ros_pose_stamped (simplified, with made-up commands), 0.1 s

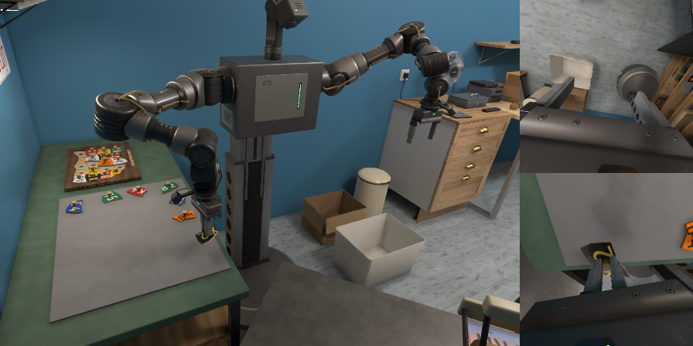R 380 -372 79, 0 0 -100, -99 -15 0, 15. L 361 522 256, 0 0 -100, 0 -100 0, 110. Base. Camera 1183 -613 718, -79 41 -46, 44 90 4
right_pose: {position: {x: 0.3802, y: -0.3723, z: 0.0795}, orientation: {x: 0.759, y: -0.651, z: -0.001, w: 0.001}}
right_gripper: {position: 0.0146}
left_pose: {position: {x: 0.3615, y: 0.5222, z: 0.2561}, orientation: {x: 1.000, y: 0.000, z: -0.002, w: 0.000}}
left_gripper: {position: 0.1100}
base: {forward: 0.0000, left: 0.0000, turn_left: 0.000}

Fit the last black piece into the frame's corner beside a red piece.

right_pose: {position: {x: 0.3786, y: -0.3726, z: 0.0804}, orientation: {x: 0.759, y: -0.651, z: 0.000, w: -0.001}}
right_gripper: {position: 0.0095}
left_pose: {position: {x: 0.3596, y: 0.5220, z: 0.2570}, orientation: {x: 1.000, y: 0.000, z: 0.000, w: 0.000}}
base: {forward: -0.0437, left: 0.0000, turn_left: -0.001}
